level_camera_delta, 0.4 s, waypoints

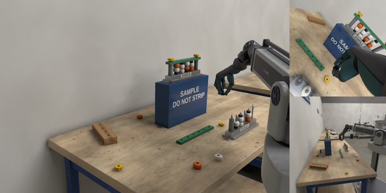R 367 336 1276, -1 100 0, -87 -1 49, 13, tips 15 34 122, 21 61 123, 4 62 124, -12 56 120, -27 57 108. Base. Camera 526, 0 27 96, 100 0 0

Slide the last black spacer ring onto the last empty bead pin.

R591531508500493499487t500502499i499500500m501498499r500500500l500500500 B500500500
